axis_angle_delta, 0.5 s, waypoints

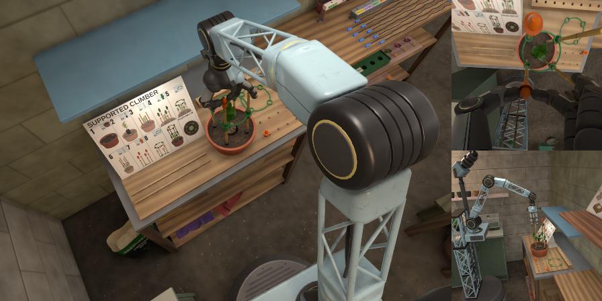R 722 -36 1263, -1 -1 -100, 10 -99 1, 20, tips 0 -24 158, 30 95 176, 0 19 160, -30 95 176. Base. Camera 209 182 2051, 40 -16 -90, -44 -90 -3

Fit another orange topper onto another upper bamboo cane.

position: 0.9 -0.4 -1.1; rotation: 0.90 -0.43 -0.02 0.7; gripper: 0.4; thumb: 0.0 1.5 -0.8; index: 0.0 0.0 0.0; middle: 0.0 -2.3 -1.4; ring: 0.0 0.0 0.0
base: 0.0 0.0 0.0
